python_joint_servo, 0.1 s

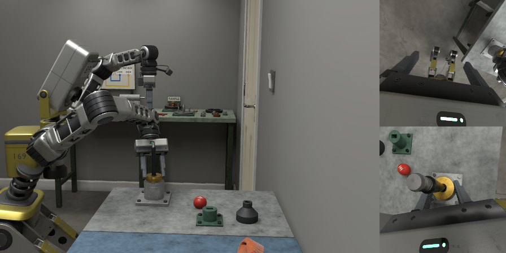R joints 131 34 -122 111 -78 101 147, 407 -246 892, 6 -54 -84, -99 -12 0, 52. L joints 151 15 -123 73 -32 100 -134, 403 89 1088, 0 0 -100, 0 -100 0, 110. Torso joints 224. Base. Camera 360 -1569 1294, 12 98 -18, 99 -12 1
right.servo_j([2.288, 0.596, -2.133, 1.934, -1.367, 1.769, 2.563])
right.gripper.move(0.052)
left.servo_j([2.644, 0.259, -2.142, 1.280, -0.562, 1.749, -2.342])
left.gripper.move(0.110)
torso.move(0.224)
base.move(0.000, 0.000, 0.000)

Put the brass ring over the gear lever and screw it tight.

right.servo_j([2.237, 0.529, -2.168, 1.719, -1.191, 1.854, 2.849])
right.gripper.move(0.047)
left.servo_j([2.645, 0.261, -2.142, 1.282, -0.561, 1.748, -2.341])
